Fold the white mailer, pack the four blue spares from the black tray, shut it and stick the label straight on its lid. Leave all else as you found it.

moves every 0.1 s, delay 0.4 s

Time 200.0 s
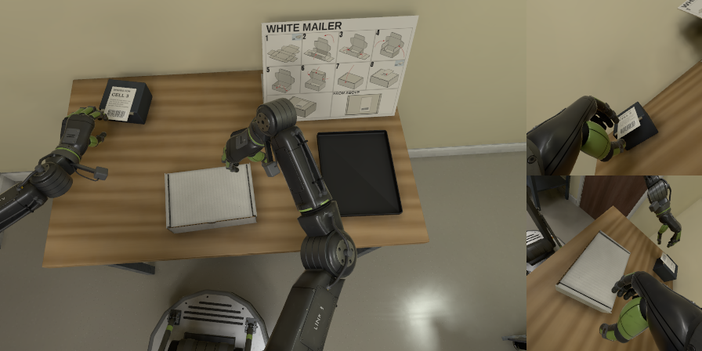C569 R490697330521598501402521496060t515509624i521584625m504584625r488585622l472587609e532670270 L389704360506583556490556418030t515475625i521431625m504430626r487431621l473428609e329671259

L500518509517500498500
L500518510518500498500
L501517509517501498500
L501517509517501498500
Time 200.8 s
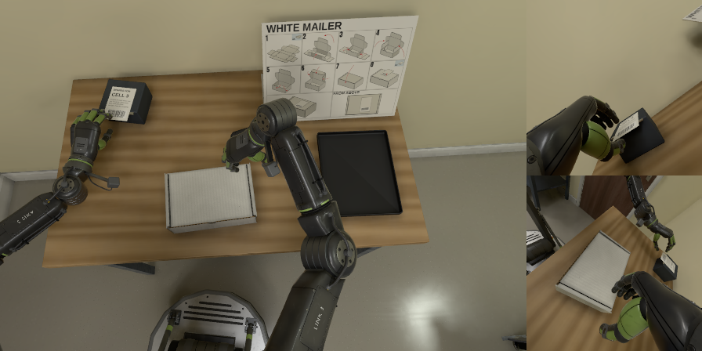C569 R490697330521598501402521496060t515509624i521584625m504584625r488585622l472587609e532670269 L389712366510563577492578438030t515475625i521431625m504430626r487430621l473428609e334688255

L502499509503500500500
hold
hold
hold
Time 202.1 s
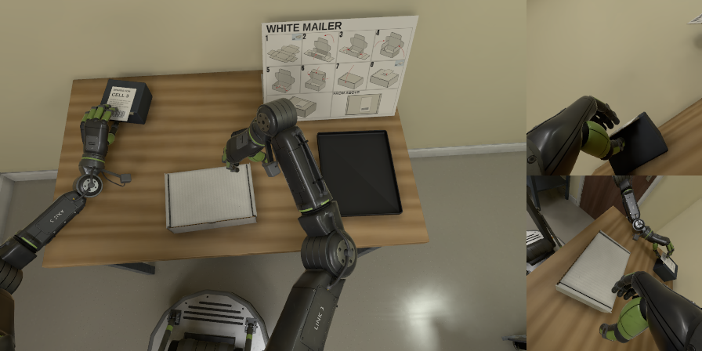C569 R490698330521598501402521496060t515509624i521584625m504584625r488585622l472587609e532670269 L390717376511547587494588453022t515471625i521434625m504435626r487434621l473432609e345698258

Lt500495500i500505500m500506500r500505500l500506500
Lt500495500i500506500m500505500r500505500l500506500
Lt500495500i500506500m500499500r500505500l500505500
Lt500498499i500502499m500502499r500507500l500505500
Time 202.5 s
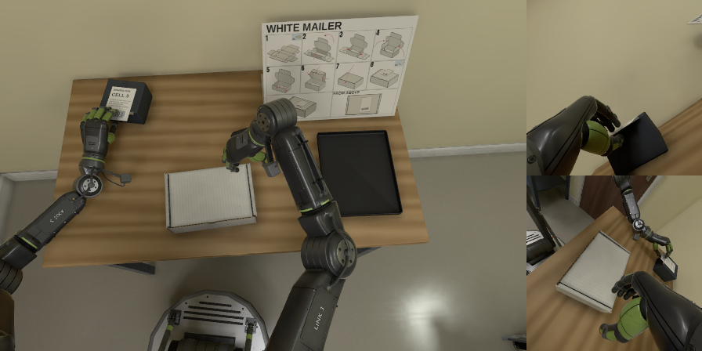C569 R490697330521598501402521496060t515509624i521584625m504584625r488585622l472587609e532670269 L390717376511547587494588453010t515466625i521440626m504442626r487440622l473439610e345698258

Lt500494497i500503498m500504498
Lt501490496i499505497m500506498r500502499
Lt501487495i499506497r501503499
Lt501488496i499505498
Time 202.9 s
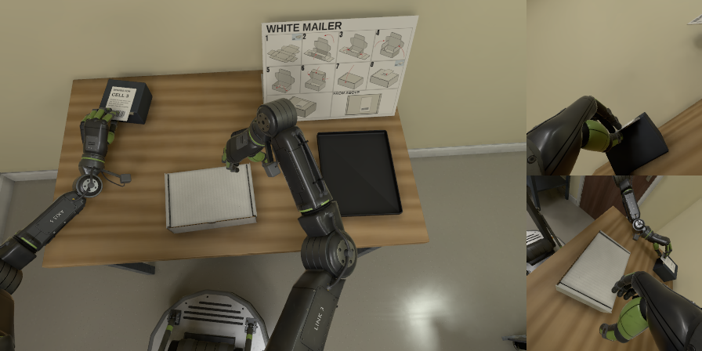C569 R490697330521598501402521496060t515509624i521584625m504584625r488585622l472587609e532670269 L390717376511547588494588453002t515462625i521445626m504445626r487446622l472446610e345698258

L500500499r501503499
R500499499 Lt501490497
hold
hold
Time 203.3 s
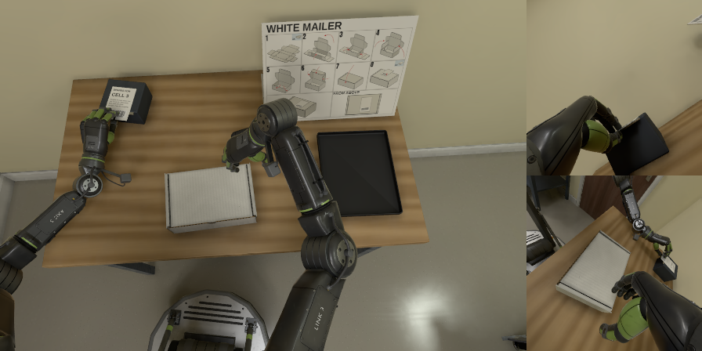C569 R490697330521598501402521496060t515509624i521584625m504584625r488585622l472587609e532670269 L390717376511547588494588454000t515460624i521446625m503446626r487448622l473449610e345698258

hold
L500495500
L500485501498500500500
L501475502497500500500
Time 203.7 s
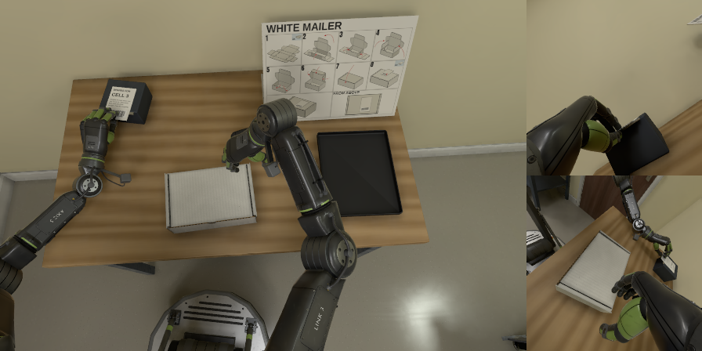C569 R490697330521598501402521496060t515509624i521584625m504584625r488585622l472587609e532670270 L390717376511547588494588454000t515460624i520447625m503446626r488449622l473449610e345698258

L501469502496500500500
L502467502494500500500e489477509
L502464503492500501500
L504464501492500501500
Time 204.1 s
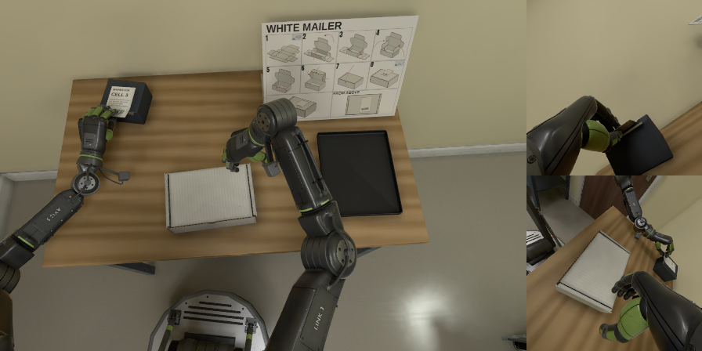C569 R490698330521598501402521496060t515509624i521584625m504584625r488585622l472587609e532670270 L390713376511549587493587452000t515459624i520447625m503447625r488450621l473449610e345697259

L509467496493499501500
L516475489494499501500
L523482481497498501500
L531489474500497500500e505499505
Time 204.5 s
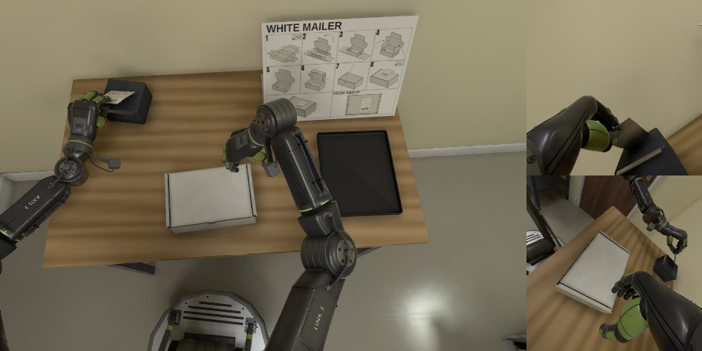C569 R490697330521598501402521496060t515509624i521584625m504584625r488585622l472587609e532670270 L391699378510557582493582444000t515458624i520447625m503448625r488451621l473449610e340687262

L538495469503497500500e511508506
L540497467504496500500e516514507
L542499465504496500500e520518508
L542499466504496500500t500492497l500501500e524518509
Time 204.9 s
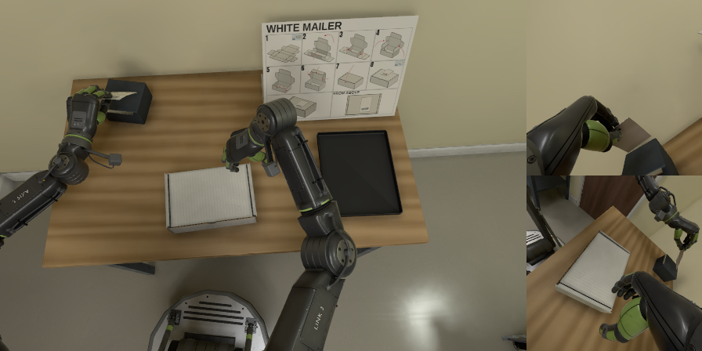C569 R490697330521598501402521496060t515509624i521584625m504584625r488585622l472587609e532670270 L398690372507562578493579439000t515458624i520447625m503448625r488451621l473449610e337679265

L541500466504496500500e528519509
L541500466504496500500e531520509
L541500466504496500500e535520509
L541501466504496500500e538520507
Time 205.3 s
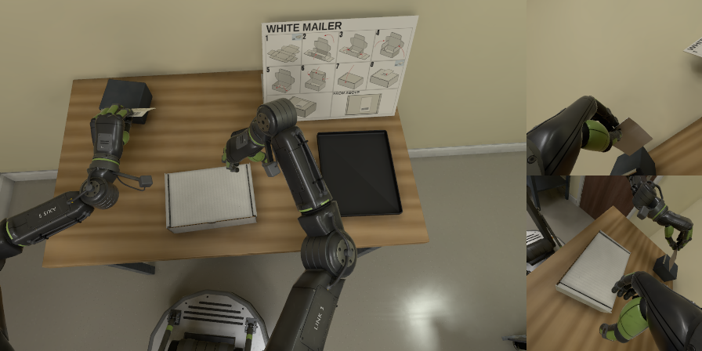C569 R490698330521598501402521496060t515509624i521584625m504584625r488585622l472587609e532670270 L415689358503557582497582443000t515458624i520447625m503448625r488451621l473449610e343684267

L541501466504496500500e541519505
L541503466504496501500e543518504
L541503465504496501500e545516502
L540504466504496500500e546515499
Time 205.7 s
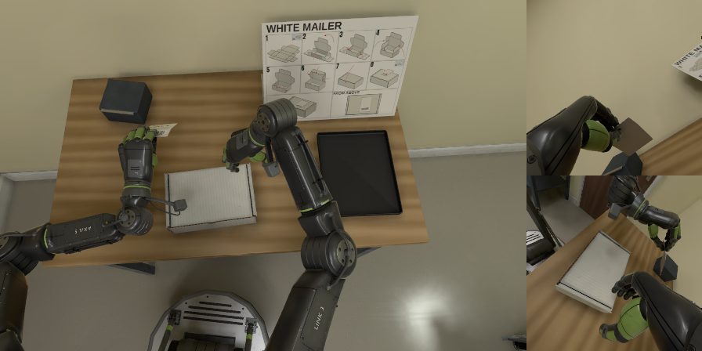C569 R490698330521598501402521496060t515509624i521584625m504584625r488585622l472587609e532670270 L433689343498552585500585448000t515458624i520447625m503448625r488451621l473450610e356692271

L540503466504497500500e547513496
L539503466504497500500e548516488
L539503466504496500500e549523476
L530503474503497500500t499493497m501504498e538521474
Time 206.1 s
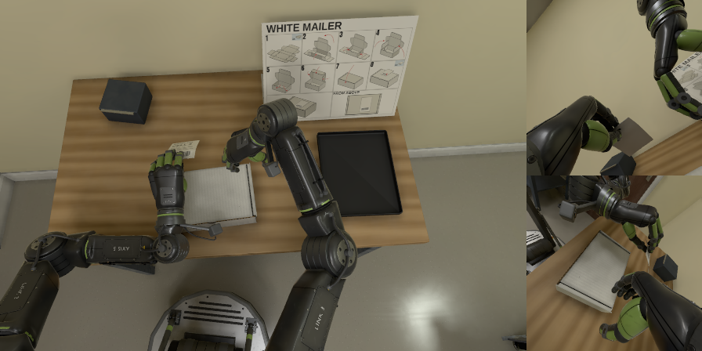C569 R490698330521598501402521496060t515509624i521584625m504584625r488585622l472587609e532670270 L451690328493547588502588453000t515458624i520447625m503448625r488451621l473450610e375700272

L513501487e517510486
hold
L498499500
hold
